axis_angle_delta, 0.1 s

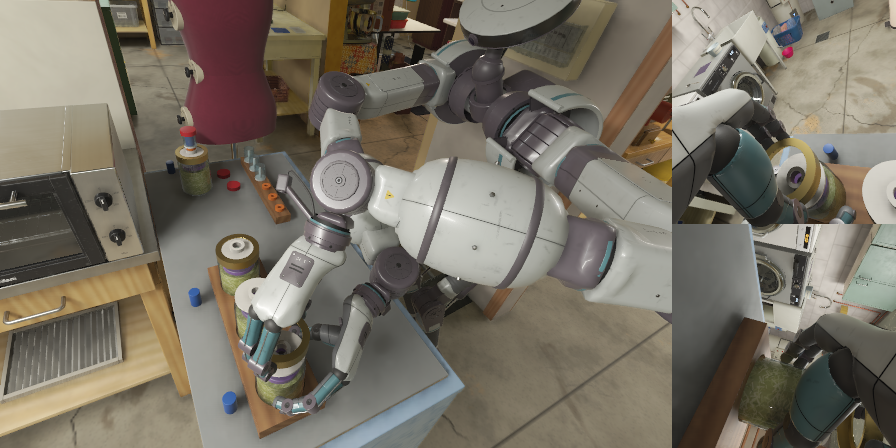R 721 477 86, 91 -14 -39, 15 99 0, 98, tips 21 -1 153, 33 117 155, 9 118 155. L 730 477 190, 0 0 -100, -69 -73 0, 78, tips 21 -8 153, 34 -107 155, 9 -106 154. Camera 783 772 673, -27 -71 -64, -96 27 11

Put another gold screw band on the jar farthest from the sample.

right position: 0.5 -0.1 -0.2; rotation: 0.45 0.34 0.83 0.3; gripper: 9.2; thumb: 0.0 0.4 0.0; index: 0.0 -0.4 0.0; middle: 0.0 -0.4 0.0
left position: 0.0 0.0 0.0; gripper: 6.4; thumb: 0.1 -2.7 -0.2; index: -0.1 1.3 0.0; middle: 0.0 1.4 -0.2
